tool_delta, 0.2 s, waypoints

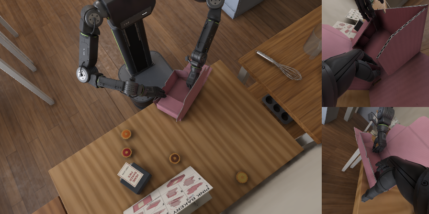R -141 1271 581, 12 99 -1, 97 -11 20, 81, tips 13 -11 103, 18 90 104, 6 79 107, -11 92 101, -23 87 86. L 67 1328 657, 9 99 -13, 50 7 87, 0, tips 12 -33 103, 16 -44 104, 2 -41 103, -10 -42 100, -23 -44 91. Base. Camera 2122, -8 93 37, 100 9 0

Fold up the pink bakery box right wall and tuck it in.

R486504508500506481500t500500500i500500500m497519496r501496502l500500501 L505503516498501501500t506466477i500521489m501506496r500499500l499500500 B500500500
